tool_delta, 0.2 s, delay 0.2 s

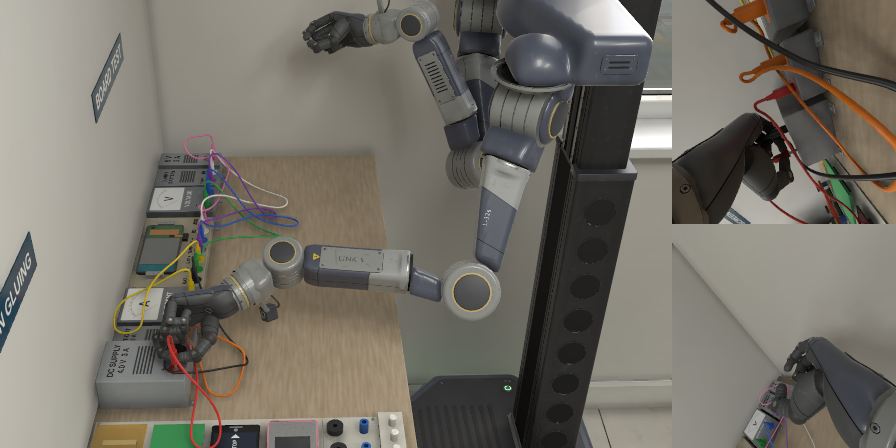R -58 668 1662, -88 42 -22, -24 0 97, 10, tips 18 29 107, 18 65 108, 7 43 74, -10 40 66, -21 39 59. L -244 920 1013, -29 32 -90, 95 0 -30, 0, tips 17 -35 107, 19 -55 109, 6 -45 62, -10 -44 56, -22 -42 51. Base. Camera 999, 0 55 84, 100 -1 0

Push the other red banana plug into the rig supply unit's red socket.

R500500500t500500500i500500500m500500500l500500499 L504500500500500500501t502490495i502512493r500500500l500500500 B500500500
